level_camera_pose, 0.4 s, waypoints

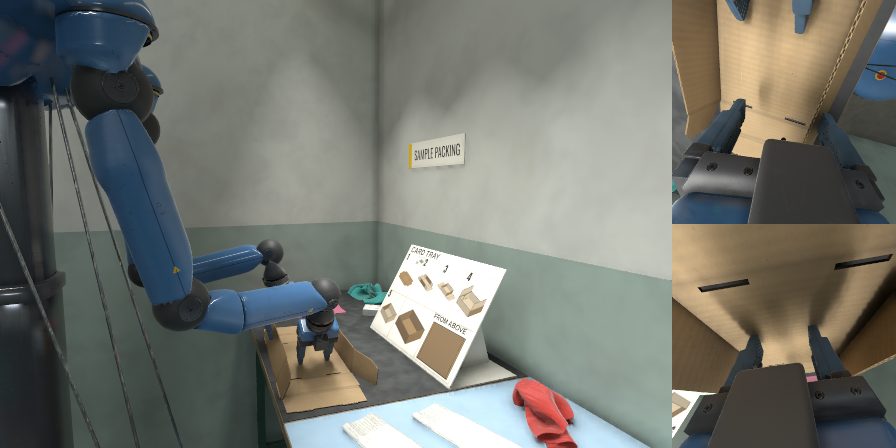R -61 441 1006, -15 86 49, -95 1 -30, 60. L -136 401 1095, 20 98 7, -93 21 -30, 94. Base. Camera 462, 0 10 100, 100 1 0
R485610502485586549405501470060 L466600524520598507407521470094 B500500500

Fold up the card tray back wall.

R484612501485587548405501470060 L470606525516599505406516470094
